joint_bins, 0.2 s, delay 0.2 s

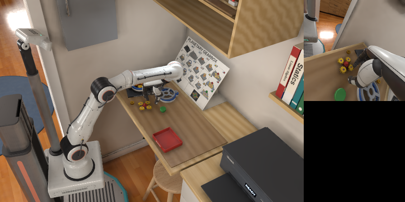R joints -18 27 74 -7 117 -156, 532 273 53, 1 -1 -100, -69 73 -1, 22, tips 21 36 177, 22 97 178, 9 61 105, -14 57 94, -30 55 85. Torso joints 269. Base. Camera 215 -1037 1245, 18 73 -67, 97 -23 1

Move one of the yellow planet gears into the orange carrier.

128 128 128 128 127 128 41 128 128 128 128 128 128 128 128 128 128 128 128 128 128 128 128 128 128 128
